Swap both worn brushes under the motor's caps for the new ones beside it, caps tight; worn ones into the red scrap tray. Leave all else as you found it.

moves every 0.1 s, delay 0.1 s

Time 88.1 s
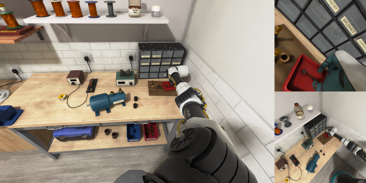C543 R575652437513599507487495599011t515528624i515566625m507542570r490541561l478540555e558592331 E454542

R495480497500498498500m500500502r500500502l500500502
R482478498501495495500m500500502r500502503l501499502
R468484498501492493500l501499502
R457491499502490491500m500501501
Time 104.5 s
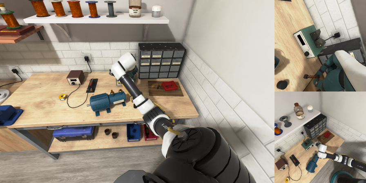C543 R500620407536593508470503595001t515534624i516556626m507544565r490542558l478541553e527614322 E454542

R553510521499502505500t501508498i501491497m500500499r500500499l500500499
R553510520499503505500t502510497i502490496m500500498
R553510519500503505500m500500498r500501498l500501498
R553510518500503505500t501512496i502489496
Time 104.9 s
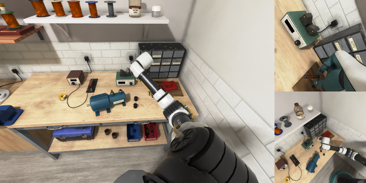C543 R520625415531595505473504596000t515534624i516555626m507544565r490542558l478541552e550606325 E454542

R553510518500503506500t501510497i502490497
R553510517501504506500t501508497i501491497m500500499
R553510517502505506500t501509497i501489496
R552511516502505505500t501511497i501488496
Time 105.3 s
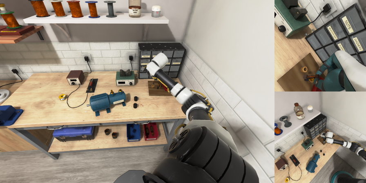C543 R539630423524597503476502597000t515535624i517556626m507545563r490543556l478542551e567595325 E454542

R551512515502505505500t501507498i501492497
R550514515503505505500t501506499i501494498m500500501r500500501l500499501
R546517513503505505500m500500502
R537521511503504504500i501493498r500499501l501499501
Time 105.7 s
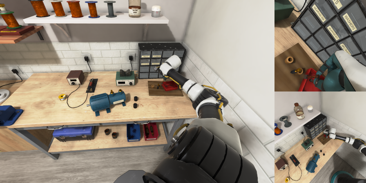C543 R558635429517598504483498599001t515535624i516556626m507545563r490543557l478542551e574587324 E454542

R524525506502502503500t501508497i502491497
R510527502t501509497i502490497m500500499l501501500
R506522499t501510497i502488496r500501499l500501499
R509515499t500506498i500493497
